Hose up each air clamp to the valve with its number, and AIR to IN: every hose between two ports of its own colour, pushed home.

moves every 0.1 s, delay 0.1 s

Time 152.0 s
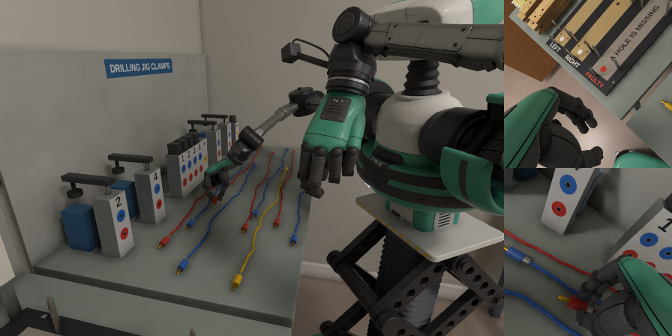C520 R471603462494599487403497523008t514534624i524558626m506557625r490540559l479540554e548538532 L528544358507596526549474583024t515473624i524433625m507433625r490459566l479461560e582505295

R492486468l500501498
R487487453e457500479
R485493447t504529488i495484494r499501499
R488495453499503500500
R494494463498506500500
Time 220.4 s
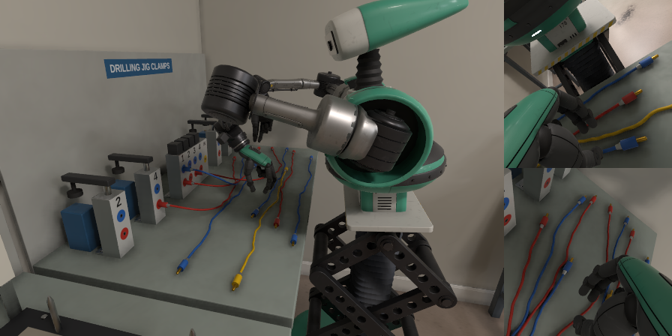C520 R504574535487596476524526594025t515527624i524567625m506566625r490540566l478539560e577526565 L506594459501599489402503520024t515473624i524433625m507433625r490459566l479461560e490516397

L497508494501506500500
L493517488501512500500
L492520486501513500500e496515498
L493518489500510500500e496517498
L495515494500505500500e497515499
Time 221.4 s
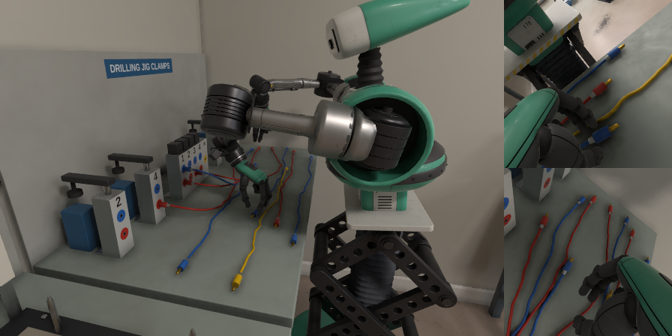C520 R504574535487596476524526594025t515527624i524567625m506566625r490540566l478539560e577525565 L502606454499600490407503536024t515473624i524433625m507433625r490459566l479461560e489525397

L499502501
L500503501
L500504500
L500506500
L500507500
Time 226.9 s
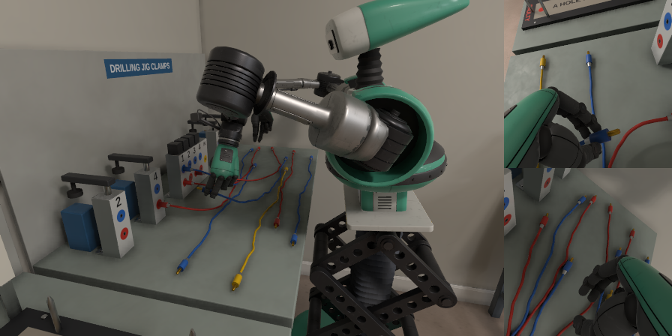C520 R504574535487596476524526594025t515527624i524567625m506566625r490540566l478539560e577526565 L470586440468591527496470595008t515467624i526444626m508443625r490458556l478459551e493509374

L480497492506518500500e506506467
L473500495504514501500
L463502498503509501500
L462506502
L467507505
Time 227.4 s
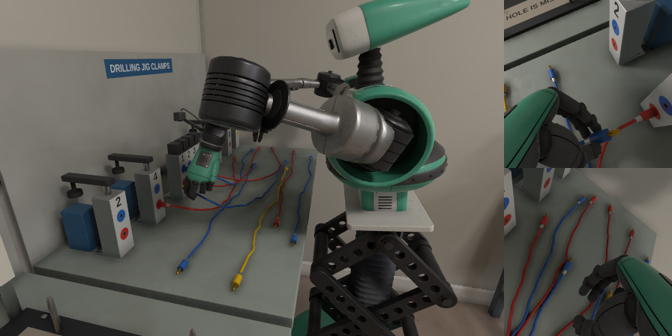C520 R504574535487596476524526594025t515527624i524567625m506566625r490540566l478539560e577526565 L457585437477587543522462590008t515467624i526444626m508443625r490458556l478459551e495513361

L480506505500500500500
L492502502
hold
hold
hold
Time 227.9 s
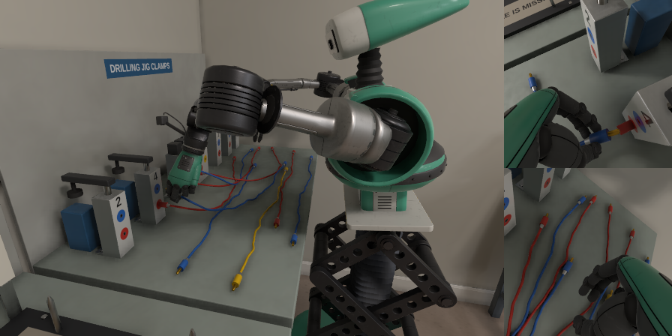C520 R504574535487596476524526594025t515527624i524567625m506566625r490540566l478539560e577526565 L448588438477587544523461589008t515467624i526444626m508443625r490458556l478459551e493515364

hold
L492502503
L486503504
L485502504
L487501503
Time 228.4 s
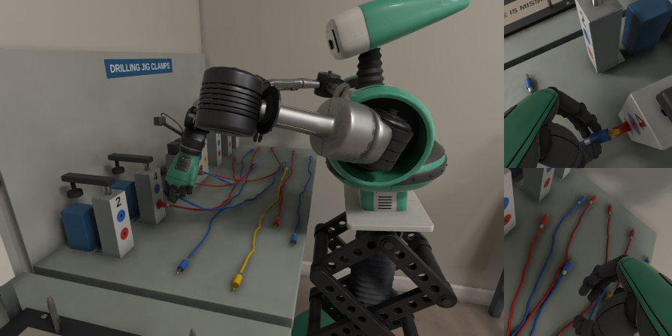C520 R504574535487596476524526594025t515527624i524567625m506566625r490540566l478539560e577526565 L445588439477587544523461589008t515467624i526444626m508443625r490458556l478459551e492516365

L491500503
L494499502
L496499501
L497500501
hold
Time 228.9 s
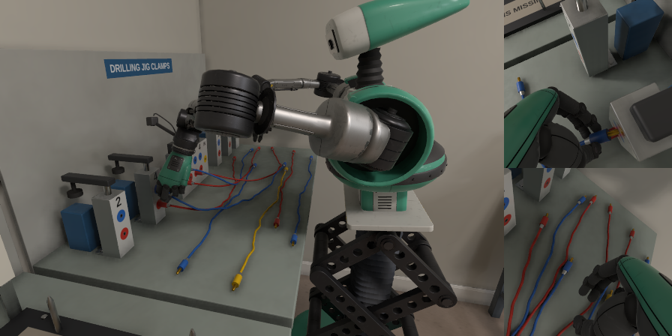C520 R504574535487596476524526594025t515527624i524567625m506566625r490540566l478539560e577526565 L440589440477587544523461589008t515467624i526444626m508443625r490458556l478459551e491517368

hold
hold
L498497501499498495500
L497495502498497489500
L496494503497496486500
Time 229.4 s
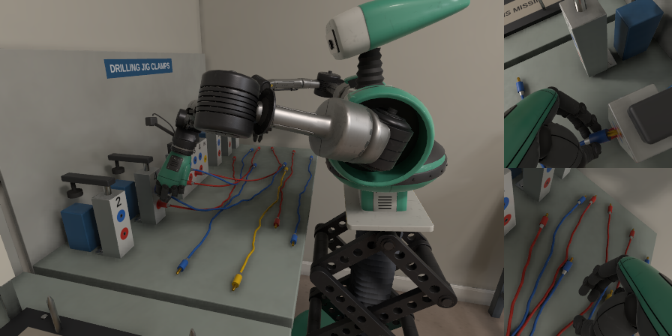C520 R504574535487596476524526594025t515527624i524567625m506566625r490540566l478539560e577526565 L440588440479588543521461590008t515466624i526444626m508443625r490458556l478459551e491517369

L494494504497496485500
L493493504497495486500
L493493504497495487500
L494496504499497492500
L496498503500499497500
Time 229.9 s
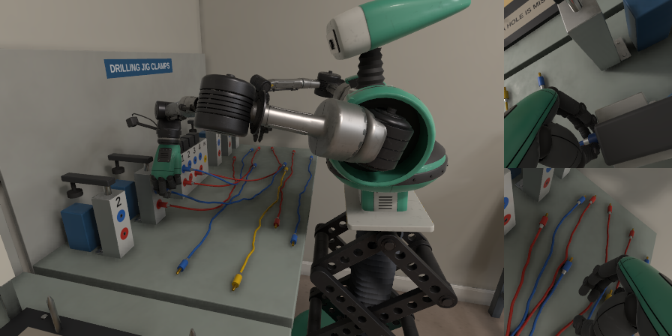C520 R504574534487596477524526594025t515527624i524567625m506566625r490540566l478539560e577526565 L439586441499593537504463593008t513466624i526444626m508442625r490458556l478459551e489519379

L498499501
hold
Lt505468486i494519492m498516492
L496499503500498500500t506463482i493521491m497518490
L493498505500496500500t506462481i493522490m497519490
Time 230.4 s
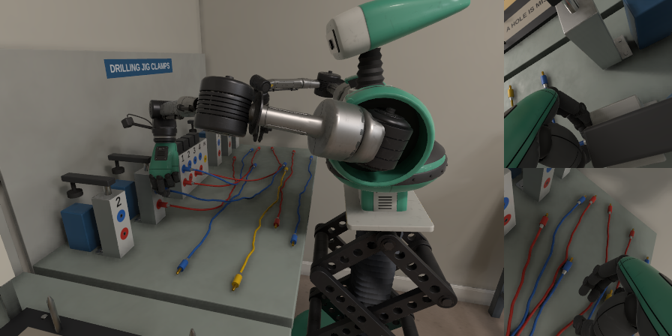C520 R504574535487596476524526594025t515527624i524567625m506566625r490540566l478539560e577526565 L439586441501593537502463593008t514466624i526444626m508443625r490458556l478459551e489520380

L489497507501494500500t506461480m495519490
L487496509501493499500r500499500
L487497508501496500500
L486497508502500503500
L487498506502506505500i491523489m500522488
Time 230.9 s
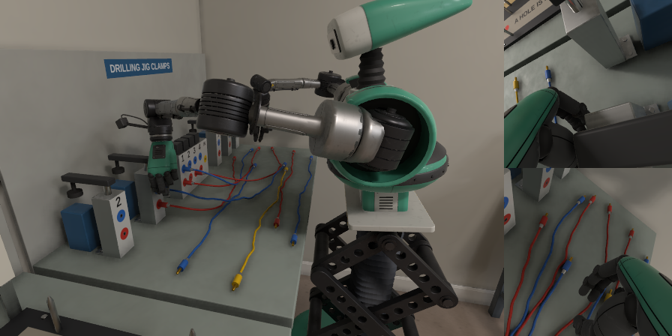C520 R504574534487596477524526594025t515527624i524567625m506566625r490540566l478539560e577526565 L437585442501593537492463593007t510463623i527443626m505440626r490457556l478459551e488521385

L489498504503511507500
L489498502503514508500
L488498501503513508500e502493486
Le502492494
L488497503501499502500
